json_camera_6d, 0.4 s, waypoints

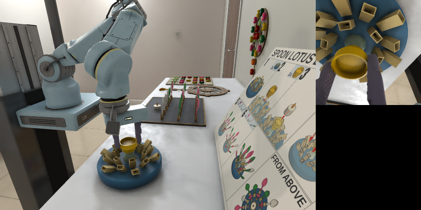R -97 95 447, 4 94 33, -92 16 -35, 44. Camera 315, -4 -94 -33
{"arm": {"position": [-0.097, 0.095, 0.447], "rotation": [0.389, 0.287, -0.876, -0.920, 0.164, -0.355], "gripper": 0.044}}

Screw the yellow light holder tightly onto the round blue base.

{"arm": {"position": [-0.099, 0.100, 0.453], "rotation": [0.228, 0.312, -0.922, -0.973, 0.105, -0.205], "gripper": 0.036}}
